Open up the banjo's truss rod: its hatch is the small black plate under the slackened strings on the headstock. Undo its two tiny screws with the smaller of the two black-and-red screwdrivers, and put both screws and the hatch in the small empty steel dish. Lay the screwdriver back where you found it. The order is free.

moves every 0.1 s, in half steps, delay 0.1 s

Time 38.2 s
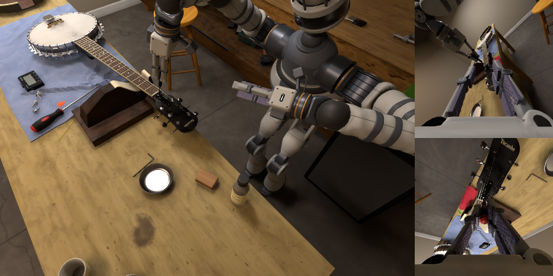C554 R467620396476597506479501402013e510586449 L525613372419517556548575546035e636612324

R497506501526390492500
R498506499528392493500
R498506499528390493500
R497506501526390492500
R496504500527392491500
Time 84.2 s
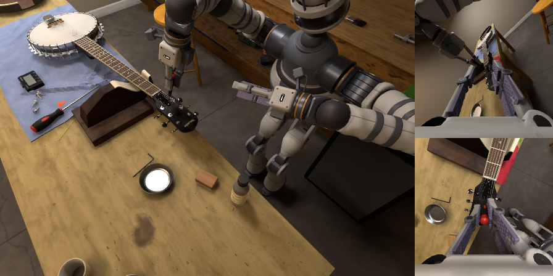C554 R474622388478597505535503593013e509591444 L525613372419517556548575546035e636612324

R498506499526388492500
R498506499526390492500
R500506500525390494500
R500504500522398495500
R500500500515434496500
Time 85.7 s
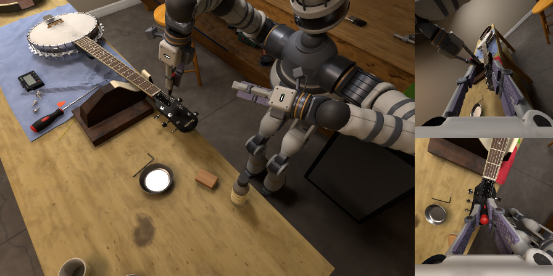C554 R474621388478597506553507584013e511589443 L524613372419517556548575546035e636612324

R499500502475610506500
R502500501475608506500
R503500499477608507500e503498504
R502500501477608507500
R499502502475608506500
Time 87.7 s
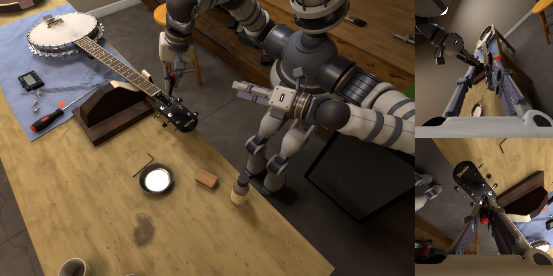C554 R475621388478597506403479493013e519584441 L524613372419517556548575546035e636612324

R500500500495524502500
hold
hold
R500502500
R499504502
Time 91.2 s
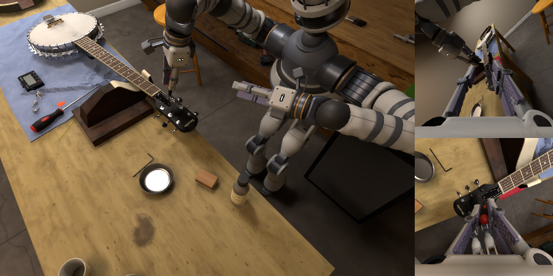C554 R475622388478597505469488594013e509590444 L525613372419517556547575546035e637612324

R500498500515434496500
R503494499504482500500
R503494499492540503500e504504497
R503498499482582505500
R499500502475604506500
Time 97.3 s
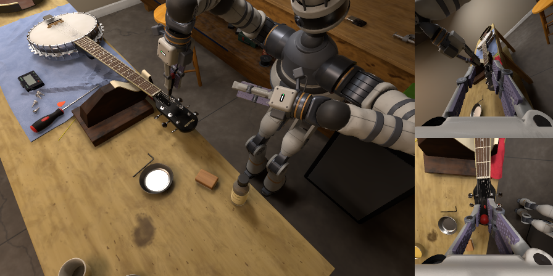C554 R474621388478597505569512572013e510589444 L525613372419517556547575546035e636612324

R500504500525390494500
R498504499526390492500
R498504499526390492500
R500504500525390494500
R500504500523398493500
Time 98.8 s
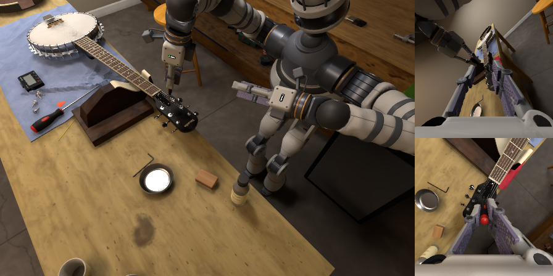C554 R475620388478597505528501596013e510590443 L524613372419517556548575546035e636612324

R501502503475608506500
R502500501475608506500
R500500500475608506500
R500500500475608506500e503496499
R501500503475608506500
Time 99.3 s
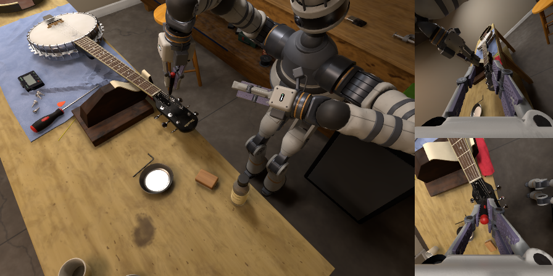C554 R475620388478597506591519537013e511588443 L524613372419517556548575546035e636612324

R502500501475608506500
R502500501475608506500
R503500499475608506500e502496496
R502500501475608506500
R500500500475608506500
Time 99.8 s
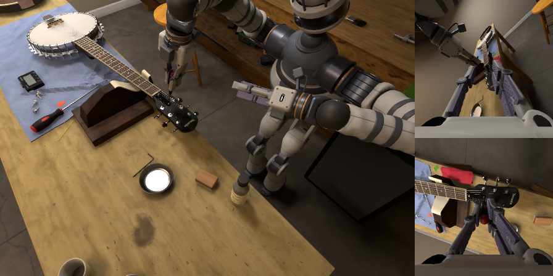C554 R475620388478597505572520433013e513587444 L524613372419517556547575546035e636612324

R501500498475608506500
R501500498475608506500
R500500500475608506500e504496497
R500500500475608506500
R499500497475610506500
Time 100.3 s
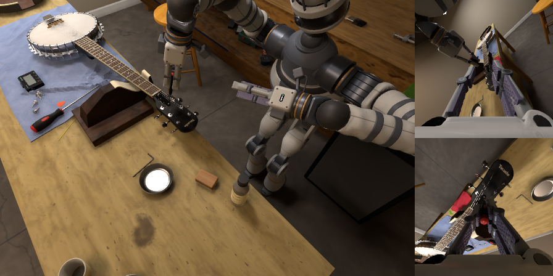C554 R475620388478597506482501402013e515585443 L524613372419517556548575546035e636612324

R499500497475608506500
R499500497477608507500
R500500500477608507500e506498496
R500500500475608506500
R498500499477602507500
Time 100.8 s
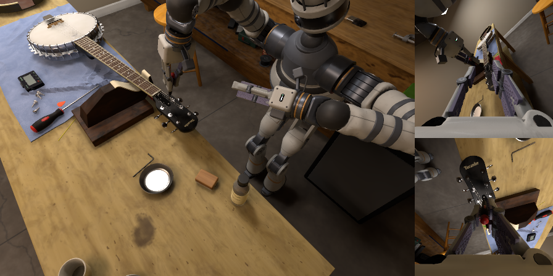C554 R475621388478597506409482464013e517585441 L524613372419517556548575546035e636612324

R500500500485564504500
hold
hold
R500498500500500500500
hold
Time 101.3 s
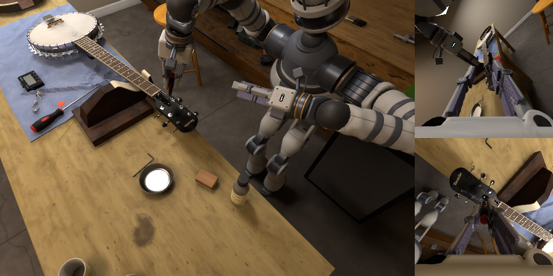C554 R475621388478597506403478512013e518584441 L524613372419517556548575546035e636612324

R500500500
hold
R497504501
R497506501
R498508499500502500500
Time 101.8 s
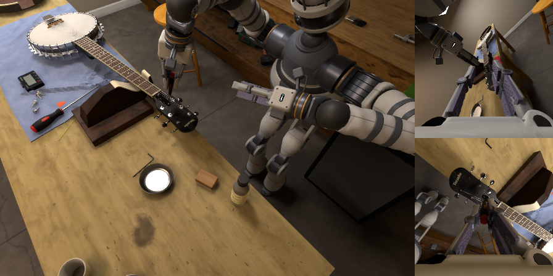C554 R475621388478597506403477512013e518584441 L524613372419517556548575546035e636612324

R500508500502494501500
R500506500510456498500
R497506501519416493500
R497506501524396492500e482510505
R500506500526390492500
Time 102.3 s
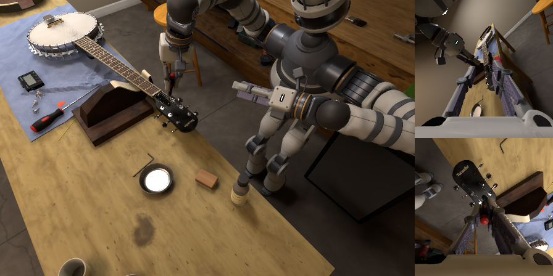C554 R475621388478597506404479482013e518584442 L525613372419517556548575546035e636612324

R500506500526390492500
R500506500526392492500
R496506503524392492500
R496506503524390492500e482508505
R497506501526390492500
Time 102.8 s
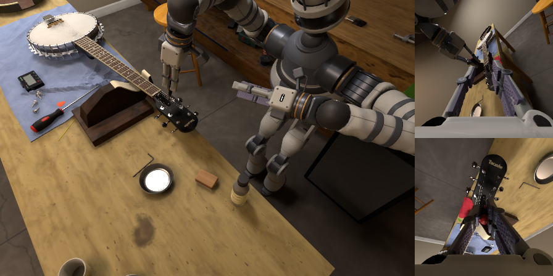C554 R475621388477597506463497407013e515585443 L525613372419517556547575546035e636612324

R497504501526392492500
R497506501526390492500
R497506501526390492500
R497506501526390492500e489510499
R497506501526390492500
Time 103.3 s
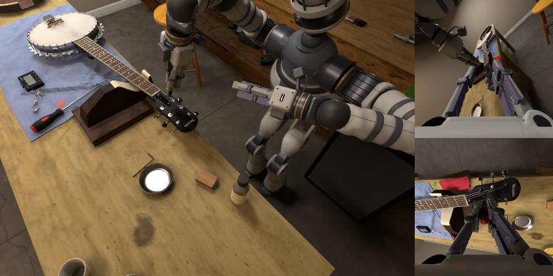C554 R475621388478597505557517420013e513587444 L525613372419517556547575546035e636612324

R497506501526390492500
R497506501525390494500e487508498
R500506500527390495500
R498506499528390493500
R497504501526390492500
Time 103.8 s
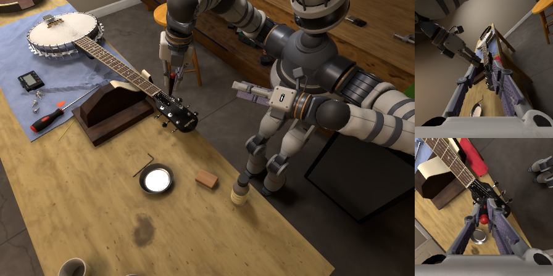C554 R475621388477597505596522519013e511588444 L524613372419517556548575546035e636612324

R497506501526390492500
R496506500526390492500e491512500
R496504498526390492500
R496506498526392492500
R498506499525392494500
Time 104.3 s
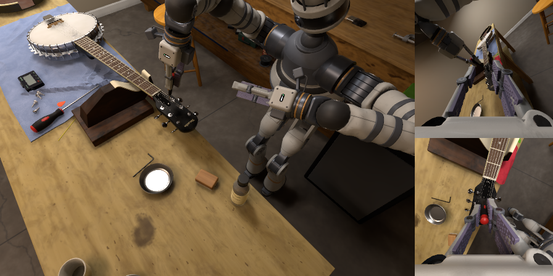C554 R474621388478597506536503593013e510590443 L524613372419517556548575546035e636612324

R500506500525388494500e489508504
R500506500525388494500
R498506499526390492500
R498504499524398492500
R498500499516434494500
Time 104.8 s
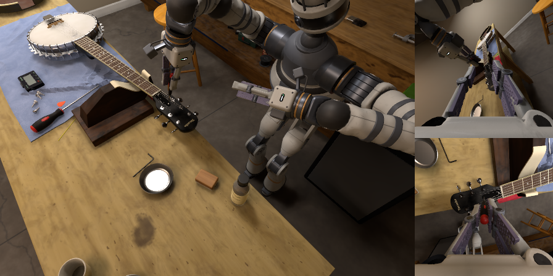C554 R475621388478597506442482579013e509591443 L525613372419517556547575546035e636612324

R503494499504482500500
R503494499492538503500
R500496500482582505500e502502501
R499500502475604506500
R497500501475606506500
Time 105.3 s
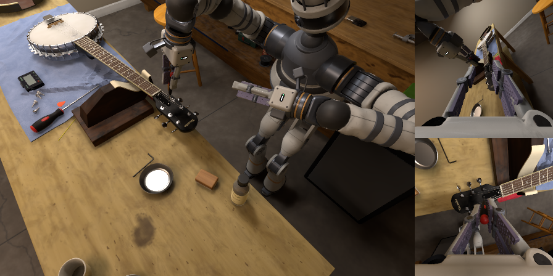C554 R475620388478597506451484586013e510591442 L525613372419517556547575546035e636612324

R500502500477606507500
R500500500475608506500
R499500502475608506500
R499500502475610506500e502500501
R502500501477608507500
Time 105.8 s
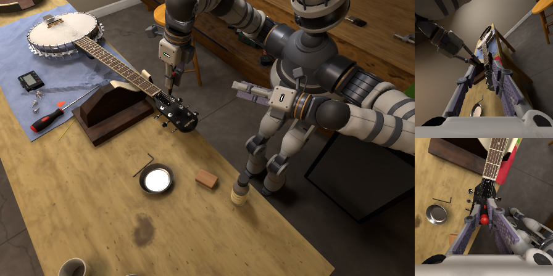C554 R474620388478597506554508584013e510590443 L524613372419517556548575546035e637612324

R503502499477608507500
R500498500475610506500
R500500500475608506500
R499500502475606506500e500498504
R501500503475608506500
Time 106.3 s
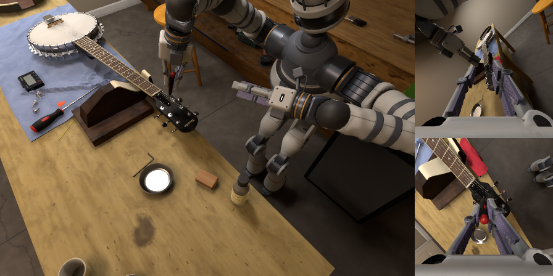C554 R475620388478597506597522498013e512589443 L524613372419517556548575546035e636612324

R502500501475608506500
R502500501475608506500
R501502498477608507500
R500500500475610506500e504496497
R500500500475608506500
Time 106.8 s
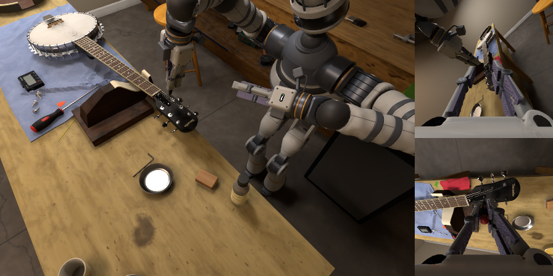C554 R475620388478597506548516414013e513587443 L524613372419517556548575546035e636612324

R500500500475608506500
R500500500475608506500
R501498498475608506500e505496498
R501500498477606507500
R499502497477608507500
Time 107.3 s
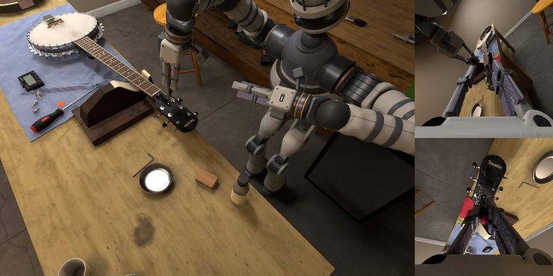C554 R475620388478597506453495412013e515586443 L524613372419517556547575546035e636612324

R498500499475608506500
R502500501474606508500e502494501
R502500501476606508500
R498500499478600505500
R499498497485566504500
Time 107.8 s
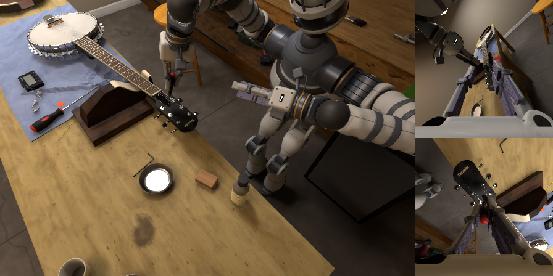C554 R475621388478597506403478492013e517585442 L524613372419517556548575546035e636612324

R500500500495526502500
hold
hold
R498504499
R498506499
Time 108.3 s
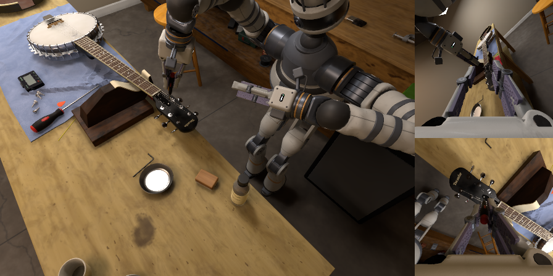C554 R475620388478597506403477513013e518585441 L524613372419517556548575546035e636612324

R498508499
R499506502500494500500
R500506500510456498500
R498506499520416494500
R497506501524396492500
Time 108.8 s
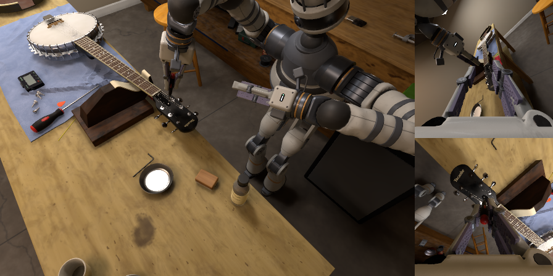C554 R475621388477597506403478491013e518584442 L525613372419517556547575546035e636612324

R497506501524392492500e482506509
R497506501524392492500
R497506501526390492500
R499506502526388492500
R499506502526388492500
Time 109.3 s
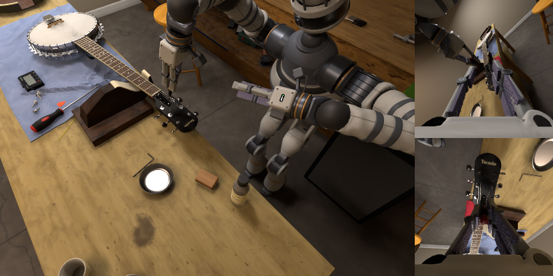C554 R475621388477597506454495411013e515586443 L525613372419517556547575546035e636612324

R497506501526390492500e485510504
R497506501526392492500
R497506501526390492500
R497506501526392492500
R497506501526390492500
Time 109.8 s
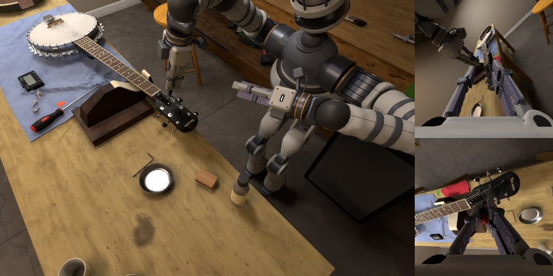C554 R475621388477597505549516415013e513587444 L525613372419517556547575546035e636612324

R497504501526390492500
R497504501526390492500e487512498
R497504501526392492500
R497504501526390492500
R497504501526390492500
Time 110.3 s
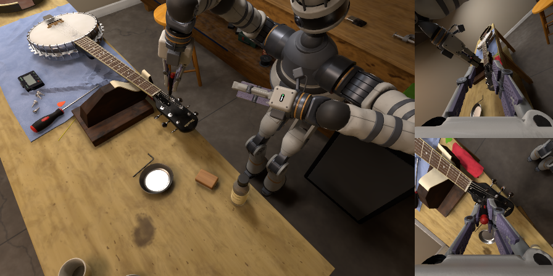C554 R475621388478597505597522499013e511589444 L524613372419517556548575546035e636612324

R496504500526390492500
R496504500526390492500e491512496
R498506499527390495500
R498506499525392494500
R500506500525390494500
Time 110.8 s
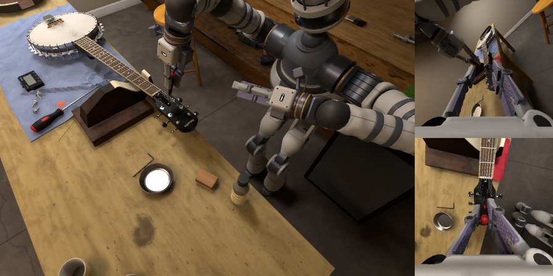C554 R474621388478597505552507585013e509590443 L525613372419517556547575546035e637612324

R500506500525390494500
R498504499526390492500e495510496
R498504499526392492500
R498504499526390492500
R500504500525396494500
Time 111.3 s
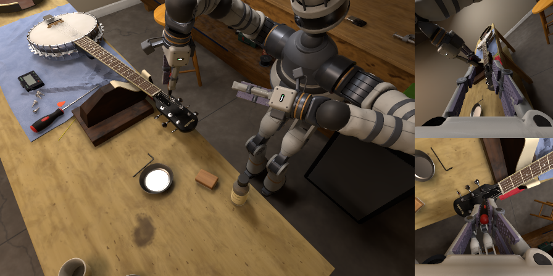C554 R475621388478597505458485590013e509591443 L524613372419517556548575546035e636612324

R500500500515434496500
R502494501504482500500
R503494499492540503500e503502495
R501496498482584505500
R499500502475604506500
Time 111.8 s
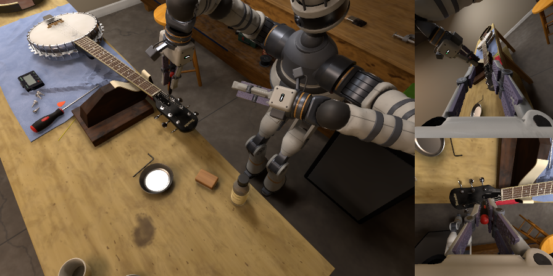C554 R475620387478597506442482580013e509591442 L524613372419517556547575546035e636612324

R497500501475608506500
R498500504475606506500
R500500500477606507500e501502498
R499500502475608506500
R502502501475608506500
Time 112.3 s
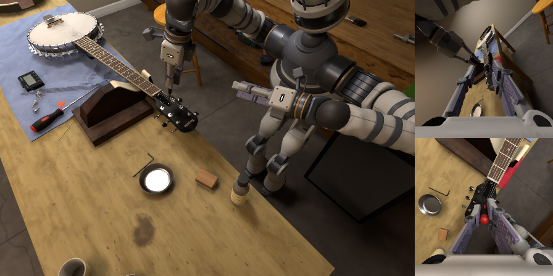C554 R475620388478597506535503593013e510590443 L524613372419517556548575546035e637612324

R501500503475610506500
R502500501475608506500
R500500500475610506500
R500500500477608507500e503500499
R502500501475606506500
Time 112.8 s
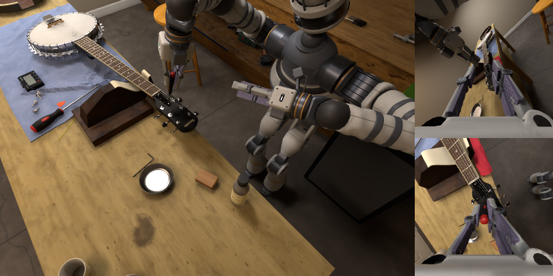C554 R475620388478597506596521518013e511589443 L524613372419517556548575546035e636612324

R502500501475608506500
R502500501475608506500
R502500501475608506500
R500502500475608506500
R501500498475608506500e504500495
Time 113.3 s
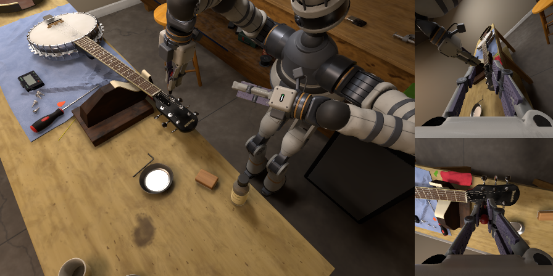C554 R475620388478597506565519426013e512587444 L524613372419517556548575546035e636612324

R501500498475608506500
R500500500475608506500
R500498500475610506500
R501500498475610506500
R499500497475608506500e504498497
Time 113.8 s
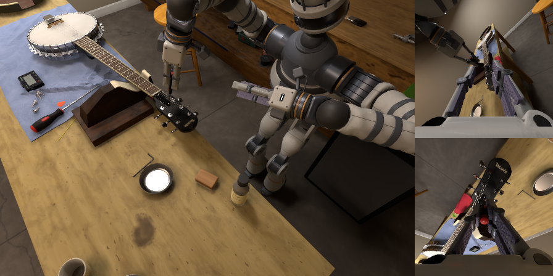C554 R475620388478597506481501402013e514586443 L524613372419517556548575546035e636612324

R498500499475608506500
R498500499477606507500
R501500498477606507500
R500500500475606506500
R500500500477600507500e504496500
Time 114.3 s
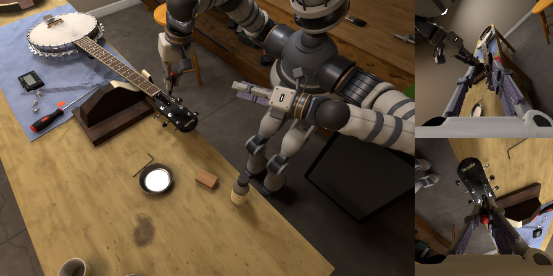C554 R475620387478597506406480473013e516585441 L524613372419517556548575546035e636612324

R500500500485566504500
R500500500495524502500
hold
hold
R498504499497516501500
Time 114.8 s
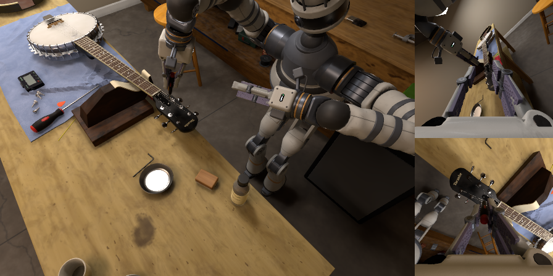C554 R475620388478597506403477513013e517585442 L524613372419517556548575546035e636612324

R496506498495528502500
R496508498496522500500
R500508500500500500500
R500506500510456498500
R500506500519416493500
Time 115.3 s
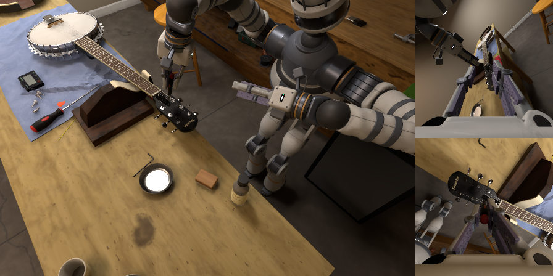C554 R475621387477597506405476521013e517585441 L525613372419517556547575546035e636612324

R500506500524396492500
R499506502524392492500e484506510
R499506502526390492500
R499506502526390492500
R499506502526392492500
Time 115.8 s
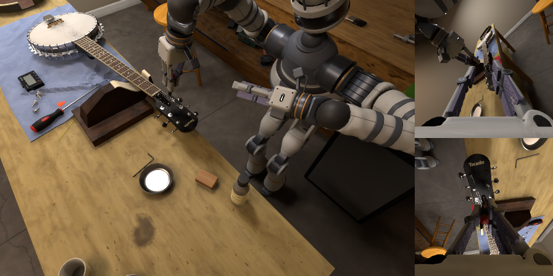C554 R475621388477597506428487432013e515585443 L525613372419517556547575546035e637612324

R499504502526392492500e486510507
R498504504526390492500
R498504504526390492500
R498504504526390492500
R497504501528390493500
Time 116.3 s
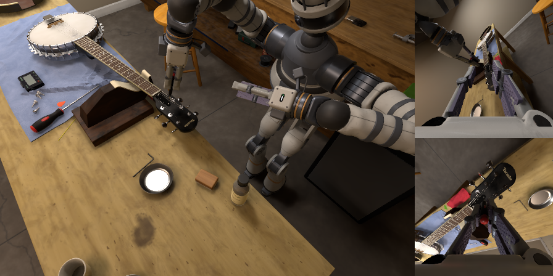C554 R475621388477597505517509402013e513586444 L525613372419517556548575546035e636612324

R497504501528390493500
R496504503526390492500e487512498
R495504502526392492500
R495504502526392492500
R496504503525390494500
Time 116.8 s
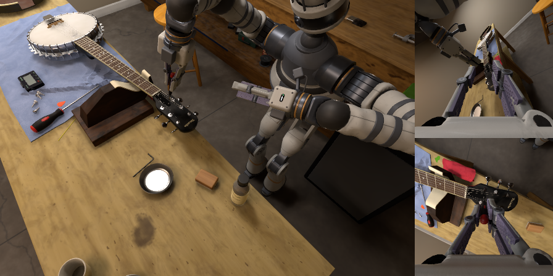C554 R475621388478597505591522464013e511588444 L525613372419517556548575546035e636612324

R496504500525392494500
R496504498527392495500
R496504498527390495500e491512496
R496504498525392494500
R496504498526390492500
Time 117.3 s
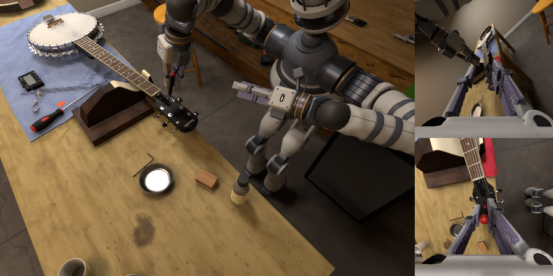C554 R474621388478597506579514560013e510590443 L525613372419517556547575546035e636612324

R498504499525390494500
R498504499525390494500
R498504499525390494500
R498506499525392494500e490510497
R500506500525392494500
